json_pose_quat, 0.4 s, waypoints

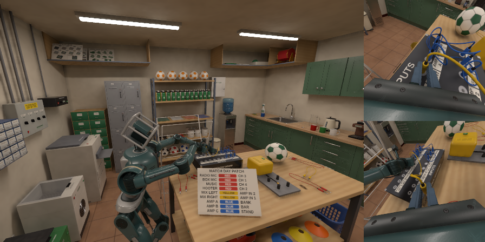R 537 261 274, 54 65 -53, 76 -64 -1, 13. L 695 581 126, 74 49 -47, 56 -83 2, 13. Base. Camera 390 -1006 862, -5 97 -23, 100 5 -1
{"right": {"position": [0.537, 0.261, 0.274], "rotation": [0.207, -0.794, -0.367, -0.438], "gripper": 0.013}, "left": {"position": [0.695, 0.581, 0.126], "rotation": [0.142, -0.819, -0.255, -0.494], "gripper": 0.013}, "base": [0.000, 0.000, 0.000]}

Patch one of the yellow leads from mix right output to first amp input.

{"right": {"position": [0.539, 0.262, 0.272], "rotation": [0.208, -0.795, -0.368, -0.436], "gripper": 0.000}, "left": {"position": [0.699, 0.582, 0.112], "rotation": [0.147, -0.821, -0.247, -0.494], "gripper": 0.000}}
